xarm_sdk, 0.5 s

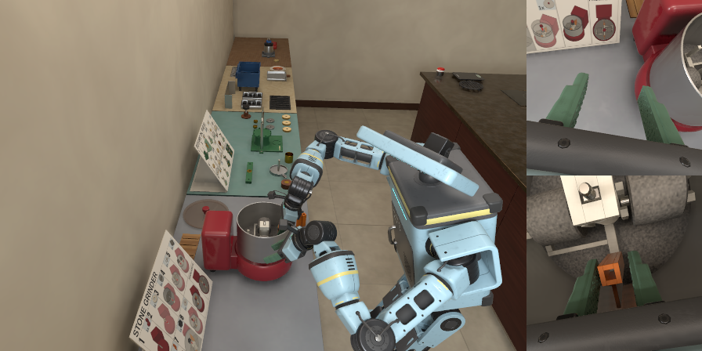R 515 -107 174, 29 3 -96, 1 -100 -2, 30. L 553 130 283, 66 -28 -70, -39 -92 0, 54. Base. Camera 586 1051 1197, 0 -83 -56, -100 -2 2
right.set_servo_cartesian([515.2, -107.2, 174.3, -178.6, -17.0, 0.2])
right.set_gripper_position(234)
left.set_servo_cartesian([552.9, 130.2, 283.3, -179.9, -45.7, -22.9])
left.set_gripper_position(420)
base.move(0.0, 0.0, 0.0)

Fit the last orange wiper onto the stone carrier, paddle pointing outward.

right.set_servo_cartesian([510.2, -107.1, 192.4, -178.6, -16.8, 0.2])
left.set_servo_cartesian([552.8, 130.2, 283.9, -179.9, -45.7, -22.9])
base.move(0.1, -0.1, 0.0)
